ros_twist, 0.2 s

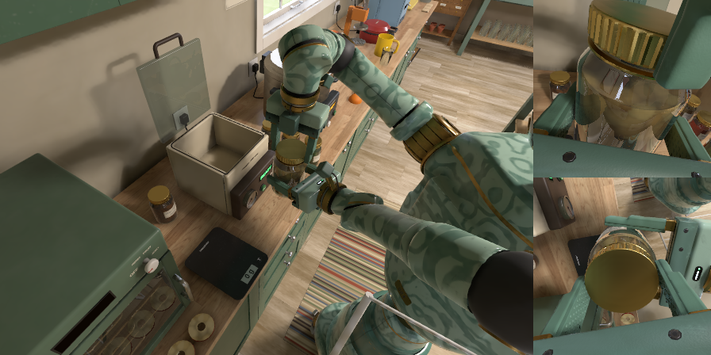R 395 -241 450, 0 -2 -100, -74 67 -1, 67. L 401 -253 373, 49 -85 -20, -87 -50 0, 75. Camera 569 193 866, -18 -65 -74, -97 23 3

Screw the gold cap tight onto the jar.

right_twist: {linear: {x: -0.001, y: 0.000, z: -0.003}, angular: {x: 0.01, y: -0.04, z: -0.50}}
right_gripper: {position: 0.057}
left_twist: {linear: {x: 0.000, y: 0.000, z: 0.000}, angular: {x: 0.00, y: 0.00, z: 0.00}}
left_gripper: {position: 0.065}
